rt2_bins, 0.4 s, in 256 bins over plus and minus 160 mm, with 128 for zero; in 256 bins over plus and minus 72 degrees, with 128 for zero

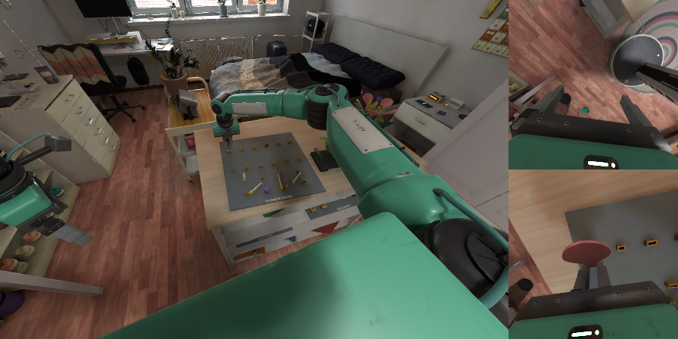R 746 -129 907, 1 0 -100, -14 -99 0, 14. L 411 285 1103, -1 1 -100, -83 -55 0, 110. Base. Camera 138 -17 1448, 60 -24 -76, -36 -93 1

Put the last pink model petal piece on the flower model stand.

0 117 108 175 128 128 146 233 128 128 128 128 128 128 0 128 128 128
